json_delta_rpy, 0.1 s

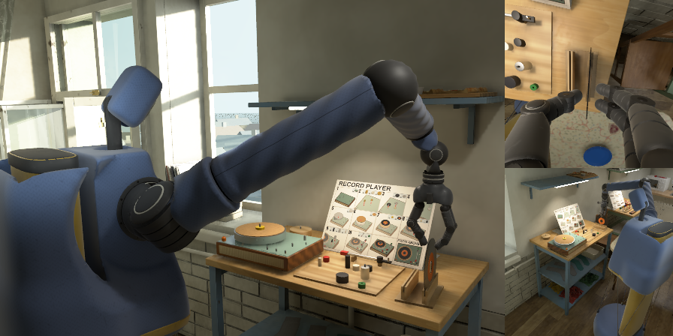R 837 -452 180, 0 0 -100, 33 -94 0, 22, tips 0 -23 177, 15 22 178, -15 22 178. Base. Camera -401 -1168 623, 61 78 -15, 78 -62 -3

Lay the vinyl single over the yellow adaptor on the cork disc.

{"arm": {"grip": 0.10, "thumb": {"thumb_x": 0.0, "thumb_y": 6.0, "thumb_z": -0.1}, "index": {"index_x": 0.0, "index_y": -6.7, "index_z": 0.6}, "middle": {"middle_x": 0.0, "middle_y": -4.4, "middle_z": 0.0}}}
